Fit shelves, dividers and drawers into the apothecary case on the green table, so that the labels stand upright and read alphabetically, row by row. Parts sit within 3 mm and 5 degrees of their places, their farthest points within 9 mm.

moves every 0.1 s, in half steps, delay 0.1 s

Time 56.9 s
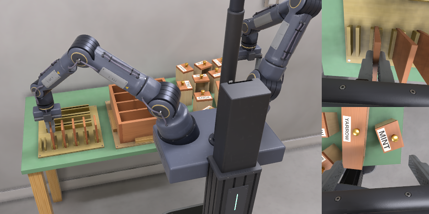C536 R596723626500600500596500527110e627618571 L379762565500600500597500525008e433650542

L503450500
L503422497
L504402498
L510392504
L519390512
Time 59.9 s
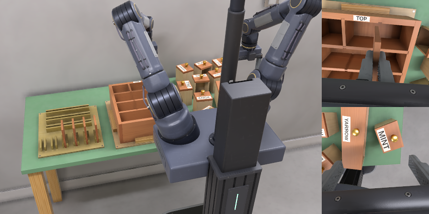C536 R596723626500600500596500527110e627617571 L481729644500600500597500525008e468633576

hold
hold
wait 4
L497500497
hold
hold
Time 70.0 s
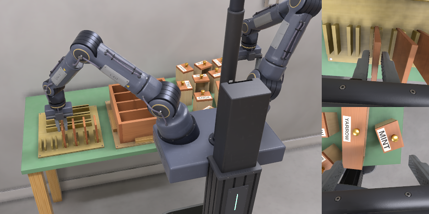C536 R596723626500600500596500527110e627617571 L391762568500600500597500525012e436645540

hold
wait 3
L503476500
L503452500
L501422499
L504406498
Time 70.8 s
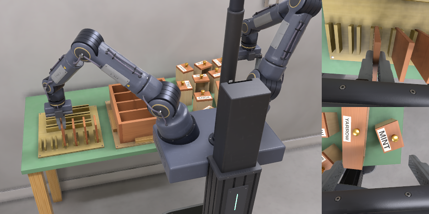C536 R596723626500600500596500527110e627617571 L391758568500600500597500525008e438643539

L507394501
L516394507
L536408523
L556424539
L574454550
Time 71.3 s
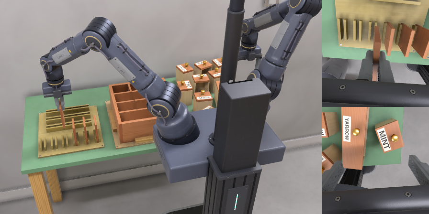C536 R596723625500600500596500527110e627617571 L394733570500600500597500525008e450630536

L587476557
L592492562
L592496562
L591498561
L590498560e507496507
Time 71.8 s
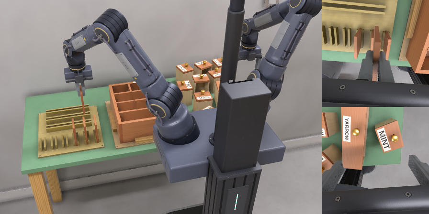C536 R596723626500600500596500527110e627617571 L416726586500600500597500525008e458624537

L592498562
L591498561
L590498562
L591500561
L591500561
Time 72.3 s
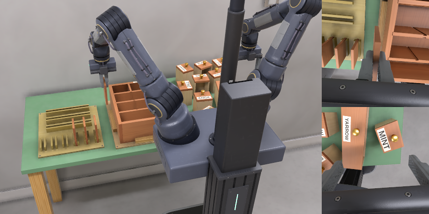C536 R596723626500600500596500527110e627617571 L439726603500600500597500525008e460624541

L591500561
L582502556
L574508550
L553516537
L535520522
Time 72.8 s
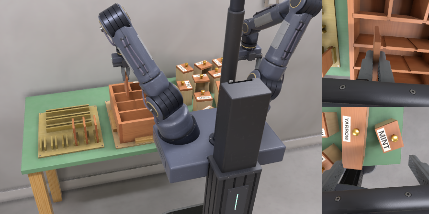C536 R596723626500600500596500527110e627617571 L460727618500600500597500525008e460626552

L516514509
hold
hold
hold
hold
L500498497
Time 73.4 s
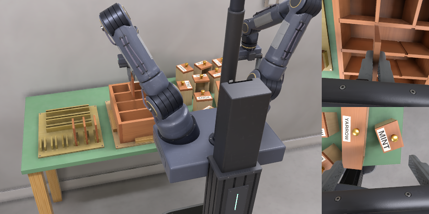C536 R596723626500600500596500527110e627617571 L465730622500600500597500525008e460628557

L498498496
hold
L500500497
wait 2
L501510499
L501520499
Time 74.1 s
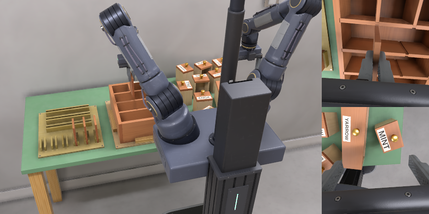C536 R596723626500600500596500527110e627617571 L465731621500600500597500525008e460628557

L501522499
L501518499
L500516497
L500516497
hold
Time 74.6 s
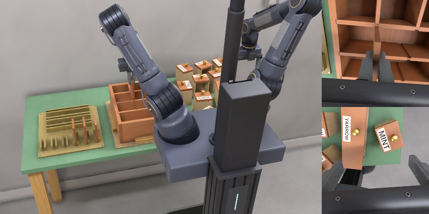C536 R596723626500600500596500527110e627617571 L465736621500600500597500525008e459629559

hold
hold
L500520497
L500542497e485522524
L500562497
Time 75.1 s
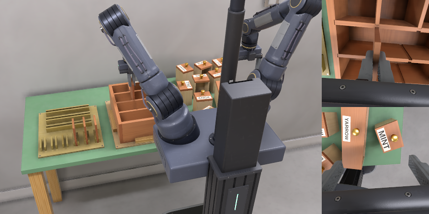C536 R596723625500600500596500527110e627617571 L465739621500600500597500525008e458630560

L501568499
L501572499
L500566497
L500550497
L500536497
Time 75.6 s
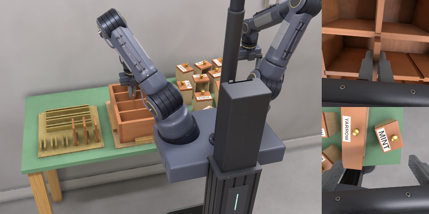C536 R596723626500600500596500527110e627617571 L465756621500600500597500525008e454638570

L500526497
L500520497
L499512499
hold
hold
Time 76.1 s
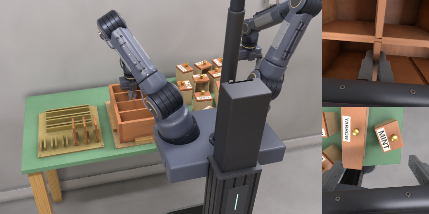C536 R596723625500600500596500527110e627617571 L465760621500600500597500525008e454641573

hold
L499500499
hold
hold
hold
L500498497
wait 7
L500498497500500500520
hold
hold
hold
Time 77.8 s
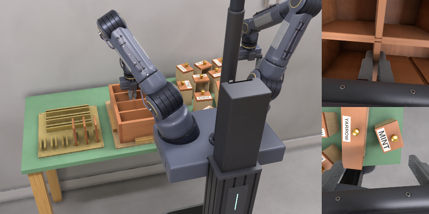C536 R596723626500600500596500527110e627617571 L465760621500600500597500525008e454640573

hold
hold
hold
L501484501
L500466500
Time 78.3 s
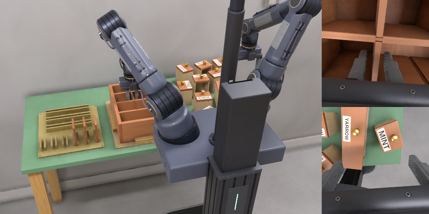C536 R596723626500600500596500527110e627617571 L465760621500600500597500525028e454640573

L499438499
L494418492
L468428473
L439454448
L422482434
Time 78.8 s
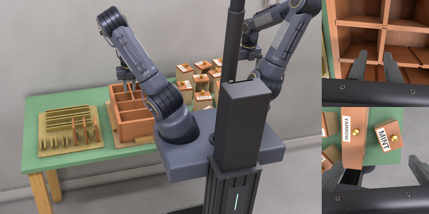C536 R596723626500600500596500527110e627617571 L460744618500600500597500525028e456632562

L417494433
L417502433
L416504432
L417504430
L416502432
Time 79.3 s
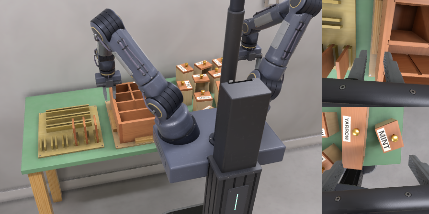C536 R596723626500600500596500527110e627617571 L439743600501600500597499525028e453629548

L416502432
L417502433
L419504432
L416504432
L420506433e478514474
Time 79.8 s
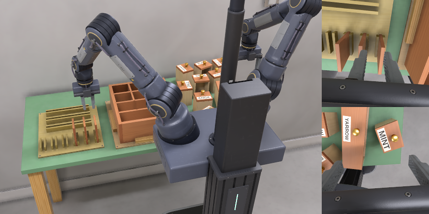C536 R596723626500600500596500527110e627617571 L417745583501600500597499525028e451630540

L427508440e478518477
L446512455e480518486
L467518471
L485512486
hold
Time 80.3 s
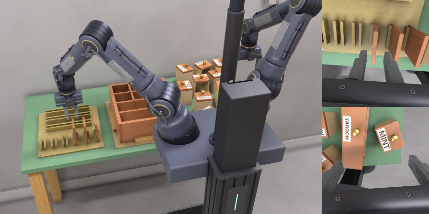C536 R596723626500600500596500527110e627617571 L402748571501600500597499525028e446634535

hold
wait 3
L503498500
hold
L504498498
hold
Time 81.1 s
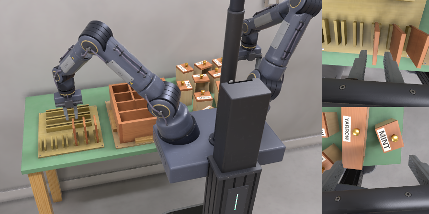C536 R596723626500600500596500527110e627617571 L402748571500600500597500525028e445635535

hold
L501518499
L501536499
L504546498
L503546500
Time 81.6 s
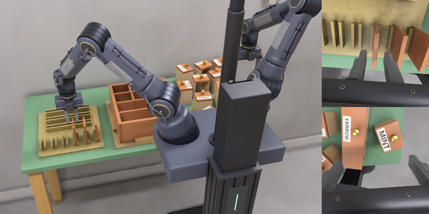C536 R596723626500600500596500527110e627617571 L403753571500600500597500525028e443636536

L501544499
L501536499
L501520499
hold
hold
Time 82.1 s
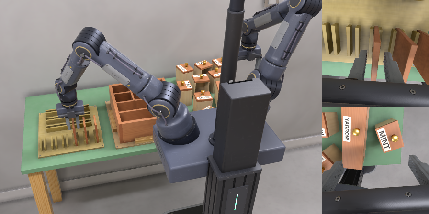C536 R596723626500600500596500527110e627617571 L403762571500600500597500525028e438642538

L503498497499500501472
hold
hold
hold
hold
